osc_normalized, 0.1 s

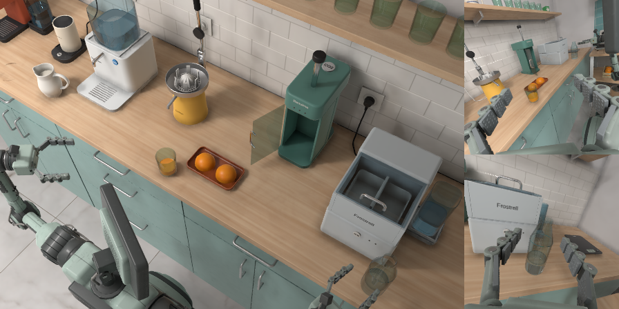R 440 -582 185, 96 -28 -6, -28 -96 1, 80. L 275 316 244, 62 -78 -7, -78 -63 -2, 116. Camera -139 -551 1416, 48 33 -81, 56 -83 0

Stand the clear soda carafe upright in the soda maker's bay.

[0.058, -0.028, 0.043, 0.020, 0.047, -0.036, -0.38, 0.000, 0.000, 0.000, 0.000, 0.000, 0.000, -1.00]
